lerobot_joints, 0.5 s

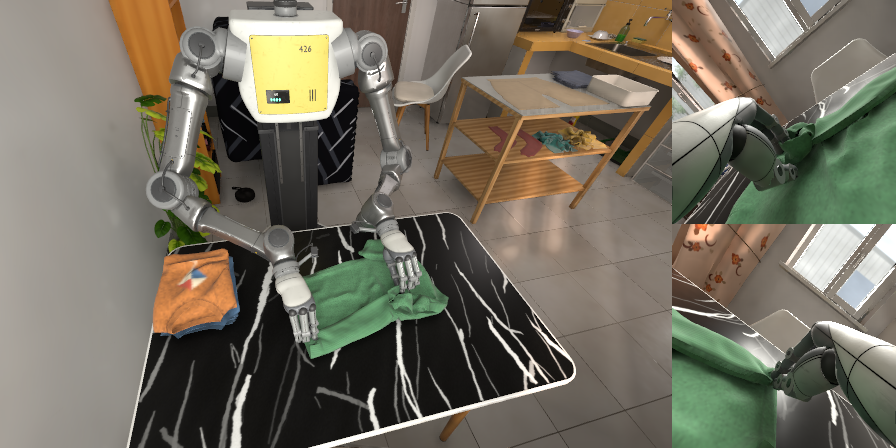R joints 36 27 -65 82 -27 -49 89, 722 -58 765, 49 7 -87, 86 12 50, 0, tips 18 45 134, 26 55 136, 4 52 134, -11 51 131. L joints 6 24 -36 98 -42 -49 74, 631 211 764, 55 7 -83, -83 -11 -55, 25, tips 15 -29 134, 24 -71 135, 6 -69 135, -12 -69 132. Torso joints 717. Base. Camera 1094 -113 1461, -71 20 -67, 23 97 4
{"right_j1.pos": 36.1, "right_j2.pos": 26.6, "right_j3.pos": -65.1, "right_j4.pos": 81.8, "right_j5.pos": -26.6, "right_j6.pos": -48.5, "right_j7.pos": 88.6, "right_grip.pos": 0, "right_thumb_x.pos": 17.7, "right_thumb_y.pos": 45.4, "right_thumb_z.pos": 133.9, "right_index_x.pos": 26.2, "right_index_y.pos": 54.7, "right_index_z.pos": 135.9, "right_middle_x.pos": 4.0, "right_middle_y.pos": 51.8, "right_middle_z.pos": 134.3, "right_ring_x.pos": -11.5, "right_ring_y.pos": 51.1, "right_ring_z.pos": 131.5, "left_j1.pos": 6.4, "left_j2.pos": 23.6, "left_j3.pos": -36.3, "left_j4.pos": 98.4, "left_j5.pos": -42.2, "left_j6.pos": -48.7, "left_j7.pos": 73.7, "left_grip.pos": 24, "left_thumb_x.pos": 15.0, "left_thumb_y.pos": -28.9, "left_thumb_z.pos": 134.4, "left_index_x.pos": 24.3, "left_index_y.pos": -70.9, "left_index_z.pos": 134.9, "left_middle_x.pos": 6.4, "left_middle_y.pos": -68.9, "left_middle_z.pos": 135.0, "left_ring_x.pos": -11.5, "left_ring_y.pos": -69.2, "left_ring_z.pos": 131.7, "t1.pos": 716.7, "forward.pos": 0.0, "left.pos": 0.0, "turn_left.pos": 0.0}

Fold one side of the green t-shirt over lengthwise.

{"right_j1.pos": 36.0, "right_j2.pos": 26.6, "right_j3.pos": -65.0, "right_j4.pos": 81.9, "right_j5.pos": -26.6, "right_j6.pos": -48.5, "right_j7.pos": 88.6, "right_grip.pos": 0, "right_thumb_x.pos": 23.6, "right_thumb_y.pos": 87.7, "right_thumb_z.pos": 107.5, "right_index_x.pos": 17.6, "right_index_y.pos": 27.3, "right_index_z.pos": 120.8, "right_middle_x.pos": 5.4, "right_middle_y.pos": 39.9, "right_middle_z.pos": 126.8, "right_ring_x.pos": -11.5, "right_ring_y.pos": 51.2, "right_ring_z.pos": 131.5, "left_j1.pos": 5.1, "left_j2.pos": 23.8, "left_j3.pos": -36.4, "left_j4.pos": 100.6, "left_j5.pos": -42.9, "left_j6.pos": -49.5, "left_j7.pos": 73.1, "left_grip.pos": 21, "left_thumb_x.pos": 15.1, "left_thumb_y.pos": -31.5, "left_thumb_z.pos": 134.2, "left_index_x.pos": 25.3, "left_index_y.pos": -69.0, "left_index_z.pos": 135.1, "left_middle_x.pos": 6.8, "left_middle_y.pos": -70.0, "left_middle_z.pos": 135.2, "left_ring_x.pos": -11.5, "left_ring_y.pos": -69.6, "left_ring_z.pos": 131.6, "t1.pos": 716.7, "forward.pos": 0.0, "left.pos": 0.0, "turn_left.pos": 0.0}
